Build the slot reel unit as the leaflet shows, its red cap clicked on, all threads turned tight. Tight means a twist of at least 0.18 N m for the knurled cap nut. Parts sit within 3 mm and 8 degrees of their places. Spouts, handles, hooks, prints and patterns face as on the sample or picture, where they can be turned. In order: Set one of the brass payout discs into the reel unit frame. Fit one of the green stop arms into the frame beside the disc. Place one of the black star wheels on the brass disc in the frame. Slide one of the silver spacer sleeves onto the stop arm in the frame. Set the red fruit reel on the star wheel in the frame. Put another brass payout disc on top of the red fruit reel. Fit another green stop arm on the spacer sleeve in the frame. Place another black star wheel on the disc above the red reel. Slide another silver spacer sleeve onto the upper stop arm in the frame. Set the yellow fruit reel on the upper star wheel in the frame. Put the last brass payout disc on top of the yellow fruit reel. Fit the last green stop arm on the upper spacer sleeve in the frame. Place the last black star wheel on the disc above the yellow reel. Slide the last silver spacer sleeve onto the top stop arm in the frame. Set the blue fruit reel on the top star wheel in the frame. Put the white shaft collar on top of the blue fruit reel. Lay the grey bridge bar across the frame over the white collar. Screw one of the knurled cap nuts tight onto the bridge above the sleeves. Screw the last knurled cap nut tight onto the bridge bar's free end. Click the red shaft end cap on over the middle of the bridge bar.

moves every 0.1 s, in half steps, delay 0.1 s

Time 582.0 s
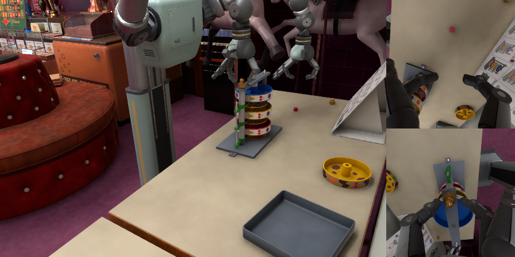C526 R539583510502600503414500551036t500472644i523601631m500526646r477602629e470483483 L608603568500600500597500474043t500531629i523398629m500470631r477397629e589504636

R498500500498392496500
R498500500496390496500e504504498
R498498500496390496500
R498498500498392496500
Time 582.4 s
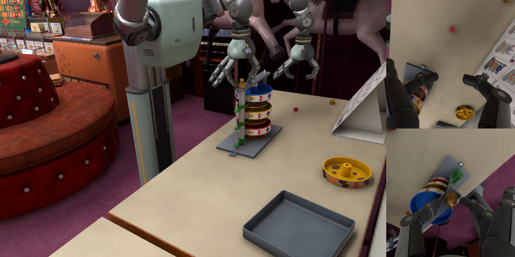C526 R538583510502600503405503470036t500472644i523601631m500526646r477602629e470482483 L608603568500600500597500474043t500531629i523398629m500470631r477397629e589504636

R500498500498390496500e504510494
R500498502496390496500
R500500500496392496500
R500498500496390496500e504496504
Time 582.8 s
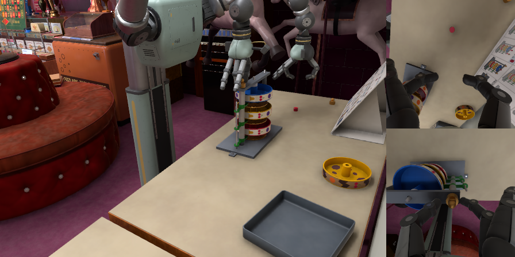C526 R539583510502600503457504410036t500472644i523601631m500526646r477602629e470483483 L607603568500600500597500474043t500531629i523398629m500470631r477397629e589504636

R498498502498390496500
R498498502498396496500
R498498502498436496500
R498498502498478498500
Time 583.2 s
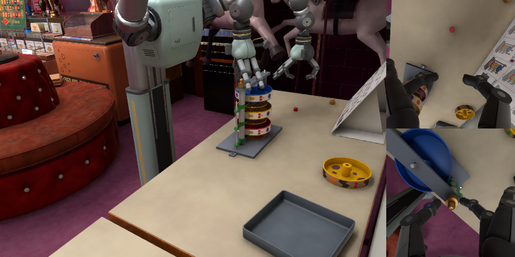C526 R539583510502600504537502407036t500472644i523601631m500526646r477602629e470481484 L608603568500600500597500474043t500531629i523398629m500470631r477397629e589504636

hold
hold
R498502498502504500500t500502500m500497500
R498504496502508502500t500504500m500496500
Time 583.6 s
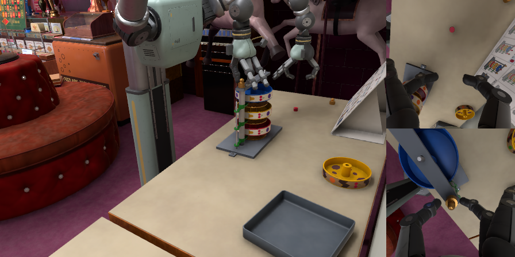C526 R539582510503600503546501411036t500472644i523601631m500526646r477602629e470481484 L608603568500600500597500474043t500531629i523398629m500470631r477397629e589504636

hold
Rt500504501m500496501
Rt500504501m500496501
R496498502500508500500t500504500m500496500
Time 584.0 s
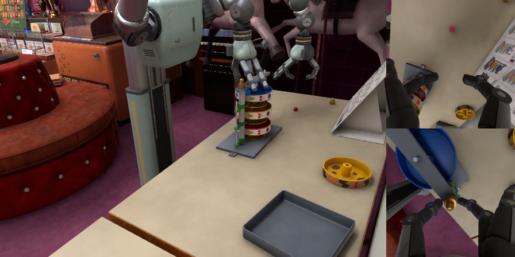C526 R539583509502600504543503410029t500475644i523601631m500522646r477602629e470481484 L608603568500600500597500474043t500531629i523398629m500470631r477397629e589504636

R496498502500546502500t500505500m500494500
R496498500502588502500t500505500m500497500
R496500500502606504500t500505500m500499500e503516486
R496500502504610504500t500501500m500497499
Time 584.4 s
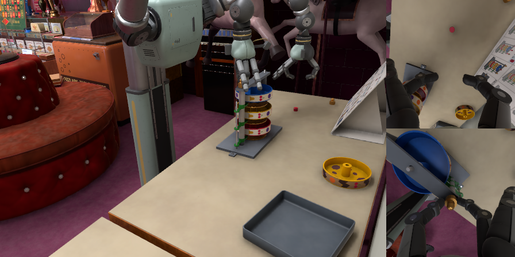C526 R539583509502600504510503401021t500480645i523601631m500519647r477602629e470483482 L608603568500600500597500474043t500531629i523398629m500470631r477397629e589504636

R496500502502610504500t500507497i500499500m500486495r500497502
R496500502502610504500t500514494i500497503m500475489r500495504e505516490
R496500504502608504500t500518492i500494505m500469485r500494505
R496498506504610504500i500494505r500494505
